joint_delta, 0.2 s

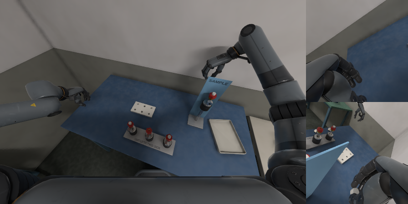R joints 49 57 -19 73 99 -97 -63, 616 -332 313, 0 0 -100, 12 99 0, 10, tips 17 33 123, 25 60 124, 6 59 124, -13 42 57. L joints 84 111 -117 127 46 -27 60, 499 401 223, 0 1 -100, -100 1 0, 27, tips 17 -25 124, 25 -68 124, 6 -69 124, -13 -40 67. Torso joints 799. Base. Head 0 52. Camera 125 0 697, 62 0 -79, 0 -100 0

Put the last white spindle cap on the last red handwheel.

R521467487553506481531490t501509497i500496498m500495498r500501500 Lt500500500i501500500m500500500r500500500 B500500500
